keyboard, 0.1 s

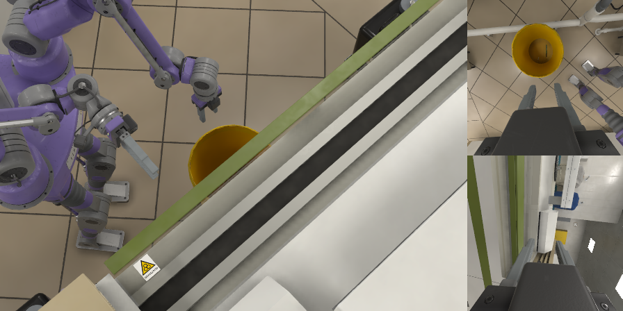R -192 1400 547, 66 18 -73, 12 -98 -13, 42. L -91 1815 890, 0 100 0, -74 0 -67, 36. Camera 2540, -1 92 38, 100 1 0

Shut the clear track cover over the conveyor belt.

esc
